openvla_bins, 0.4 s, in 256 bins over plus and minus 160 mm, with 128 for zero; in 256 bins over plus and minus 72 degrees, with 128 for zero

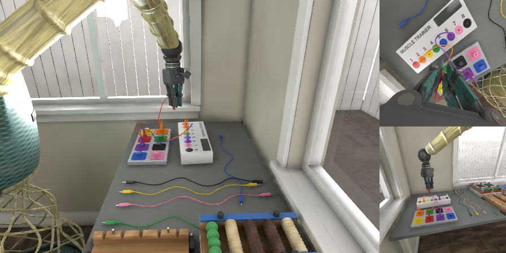R -64 -107 1131, 4 93 36, -77 26 -58, 10. Camera 574, -2 -91 -41

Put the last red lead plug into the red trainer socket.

158 117 178 144 81 131 0
